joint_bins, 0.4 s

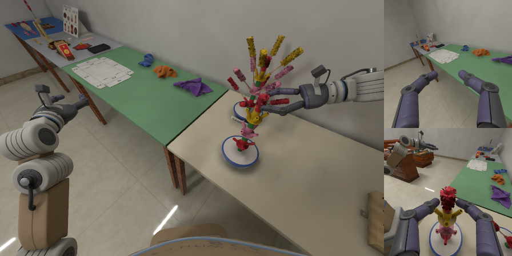R joints 44 64 -20 97 -68 31 142, 440 -277 326, 32 86 -39, 94 -35 0, 32, tips 0 -25 146, 0 23 146. L joints 13 6 -1 126 19 -60 73, 540 356 321, 96 19 -21, 16 -98 -15, 41, tips 0 29 146, 0 -28 147. Torso joints 497. Base. Head -6 49. Camera 99 -10 623, 66 -6 -75, -10 -99 0

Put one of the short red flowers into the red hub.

136 137 130 121 119 141 125 82 128 129 128 128 128 128 107 138 141 138 89 149 166 83 128 128 128 128 128 128 128 128 128 128 128 128
